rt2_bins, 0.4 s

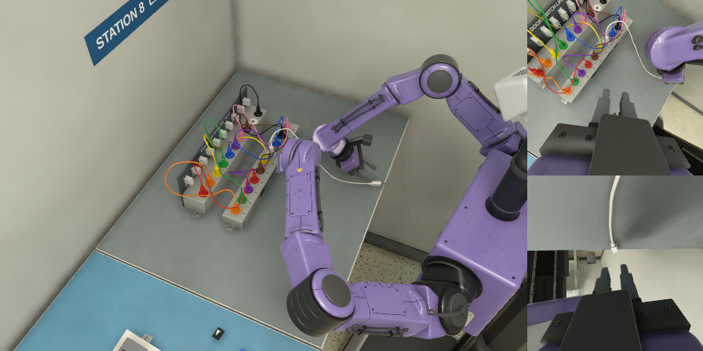R 395 -165 69, -60 -43 -67, 58 -81 0, 21. L 517 85 230, 35 -46 -82, -80 -60 0, 21. Base. Camera 100 775 1149, 39 -52 -76, -80 -60 0

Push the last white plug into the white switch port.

0 128 128 125 128 128 128 199 128 128 128 127 128 128 199 128 128 128
